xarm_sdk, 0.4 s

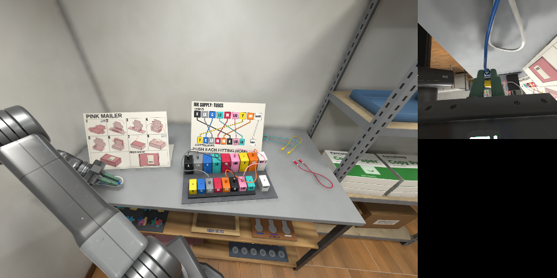R 530 5 58, -46 -62 -63, 78 -63 5, 11. Base. Head -38 39. Camera -99 -52 681, 62 -48 -62, -61 -79 0
arm.set_servo_cartesian([529.7, 5.1, 57.6, 175.9, 50.5, 47.9])
arm.set_gripper_position(84)
base.move(0.0, 0.0, 0.0)
head.move(-37.6, 38.5)

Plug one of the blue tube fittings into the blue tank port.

arm.set_servo_cartesian([558.8, 48.8, 133.5, 166.6, 33.6, 40.7])
arm.set_gripper_position(1)
base.move(-0.1, -0.1, 0.0)
